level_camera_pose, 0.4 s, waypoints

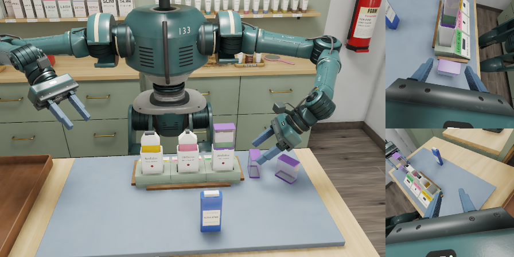R -294 404 702, 64 62 -45, -57 0 -82, 43. L 189 542 757, -70 72 2, 3 0 100, 77. Base. Camera 640, 0 52 85, 100 0 0
R426601425564562455443500418043 L547636439430572502503500600077 B500500500

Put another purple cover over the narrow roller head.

L545641439431572502503500600077
